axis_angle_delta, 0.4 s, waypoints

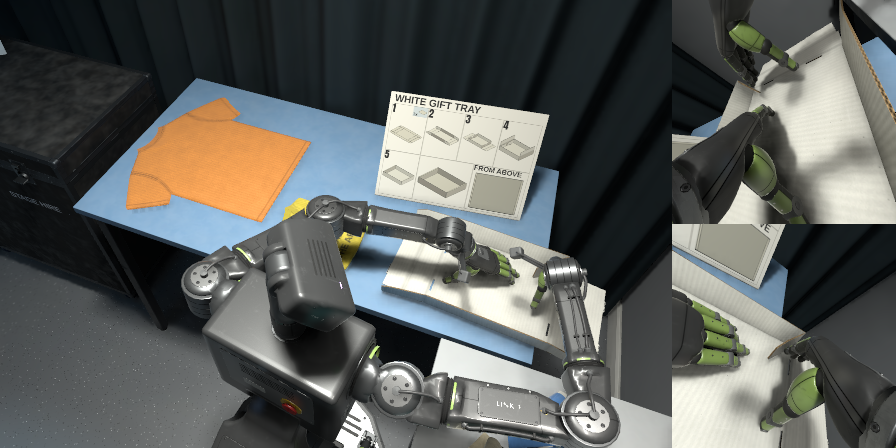R 500 -423 846, -1 -1 -100, 99 -14 -1, 96, tips 15 -12 123, 21 105 124, 4 106 125, -12 107 122, -28 105 102. L 470 -274 794, 1 0 -100, -50 87 0, 96, tips 16 38 104, 22 -133 105, 1 -151 105, -13 -131 104, -31 -125 83. Base. Camera -324 -269 1892, 56 29 -78, 48 -88 1

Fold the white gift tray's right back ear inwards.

right position: -0.2 -1.3 0.1; rotation: 0.49 0.47 0.73 0.7; gripper: 9.6; thumb: 0.0 0.0 0.0; index: 0.1 0.3 -0.1; middle: 0.0 0.0 0.0; ring: 0.0 0.1 0.0; little: 0.0 0.0 0.0
left position: 0.2 0.1 -1.3; rotation: 0.40 0.39 0.83 0.6; thumb: -0.1 -0.2 0.1; index: -0.2 0.2 0.2; middle: 0.0 0.5 0.5; ring: 0.0 0.0 0.0; little: 0.0 0.0 0.0
base: 0.0 0.0 0.0
